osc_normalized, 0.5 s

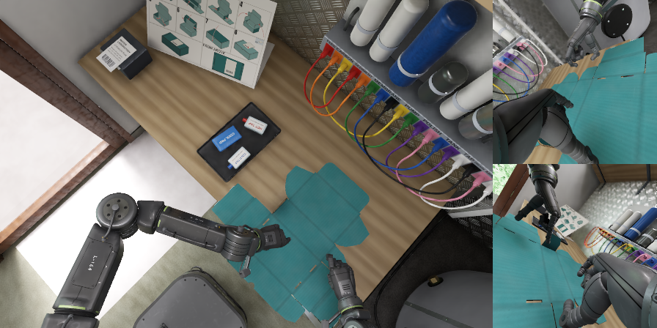R 600 -113 61, 20 35 -91, 55 73 40, 28, tips 13 11 90, 13 67 91, 5 37 62, -8 34 56, -18 33 50. L 539 50 63, 4 -4 -100, -80 60 -5, 60, tips 12 11 103, 13 -87 105, 5 -37 62, -8 -34 55, -18 -33 51. Base. Camera 492 118 1059, 16 15 -98, 70 -72 0

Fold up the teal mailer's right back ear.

[0.185, -0.166, -0.030, 0.189, -0.155, 0.208, 0.30, 0.000, 0.000, 0.000, 0.000, 0.000, 0.000, 0.000, 0.000, 0.000, 0.000, 0.000, 0.000, 0.000, 0.000, 0.000, -0.038, -0.007, -0.296, 0.023, -0.068, 0.041, -0.49, 0.000, 0.000, 0.000, 0.000, 0.000, 0.000, 0.000, 0.000, 0.000, 0.000, 0.000, 0.000, 0.000, 0.000, 0.000, 0.000, 0.000, 0.000]
